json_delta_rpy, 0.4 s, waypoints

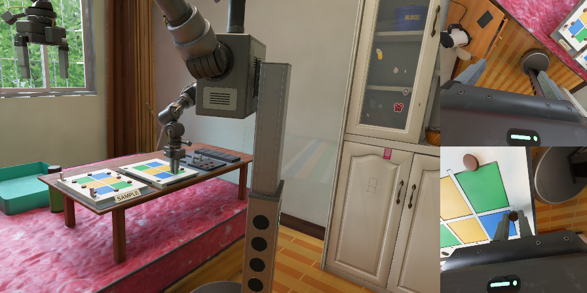R 377 -194 842, 0 0 -100, -93 37 0, 20. L 420 506 1311, 0 0 -100, 0 -100 0, 110. Base. Camera -243 1154 1337, 27 -93 -24, -96 -29 5

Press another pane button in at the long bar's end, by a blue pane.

{"right": {"position": {"x": 0.2, "y": -0.2, "z": -10.0}, "grip": 0.00}, "left": {"position": {"x": 0.1, "y": 0.4, "z": -0.2}}}
